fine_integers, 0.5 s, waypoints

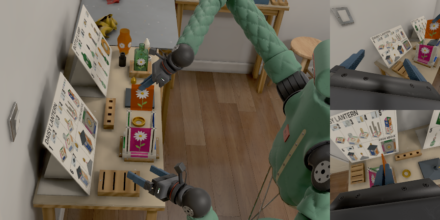R 708 -218 1044, 68 -2 -73, -3 -100 0, 4. L 716 230 1038, 74 -67 -11, -64 -63 -43, 110. Camera 800 1238 2115, -10 -77 -63, -99 6 9
70848,-21827,104418,29172,-421,11501,355,71636,23032,103776,18333,-12368,19561,11000

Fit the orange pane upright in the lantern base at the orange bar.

70851,-21877,103535,29171,-423,11507,0,71639,23042,103770,18323,-12365,19574,11000
